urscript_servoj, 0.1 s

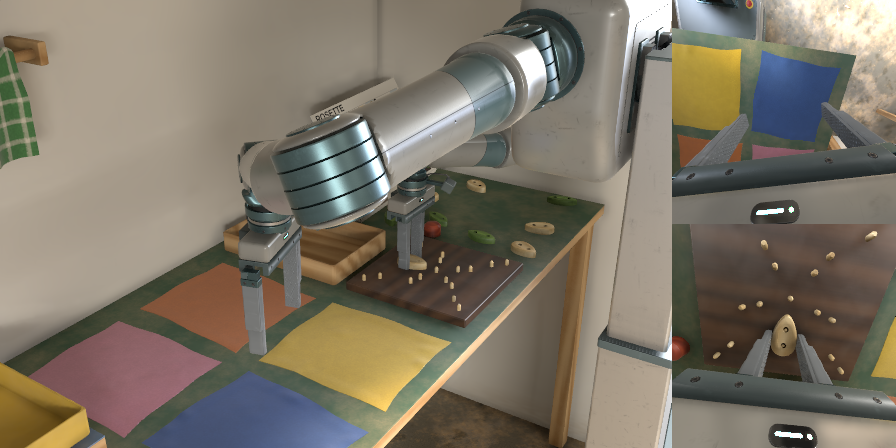R joints 27 28 -59 112 38 -100 64, 436 -125 37, 1 0 -100, 1 100 0, 43. L joints 73 92 -97 134 -107 72 -121, 335 473 222, 0 0 -100, -27 96 0, 128. Torso joints 885. Base. Camera -358 1290 890, 52 -74 -43, -82 -57 -2
servoj([0.4795, 0.4934, -1.0349, 1.9562, 0.6641, -1.7444, 1.1187]) # right
rq_move(170) # right
servoj([1.2771, 1.6141, -1.6938, 2.3330, -1.8609, 1.2615, -2.1097]) # left
rq_move(0) # left
set_torso([0.885])
set_base([0.000, 0.000, 0.0000])

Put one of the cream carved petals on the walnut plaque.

servoj([0.4694, 0.4902, -1.0422, 1.9278, 0.6542, -1.7192, 1.1076]) # right
rq_move(190) # right
servoj([1.2791, 1.6113, -1.6914, 2.3311, -1.8569, 1.2658, -2.1099]) # left
set_torso([0.883])
set_base([0.000, 0.000, -0.0001])
